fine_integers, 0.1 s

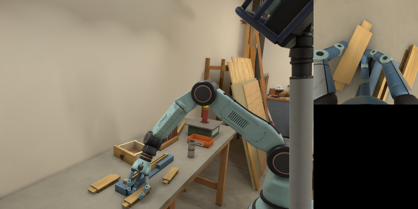R 523 216 25, 4 56 -83, 100 -5 1, 28, tips 0 -53 146, 7 3 148, -5 -1 147. Base. Camera -29 868 617, 54 -81 -21, -83 -56 3
52309,21626,2514,-19358,-18479,-6091,2827,0,-5343,14645,701,298,14789,-533,-56,14675,0,0,0

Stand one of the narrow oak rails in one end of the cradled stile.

52477,21758,2224,-19137,-18458,-6065,3297,0,-2795,14195,-2049,-1204,12381,2228,-1255,12370,-10,-10,3
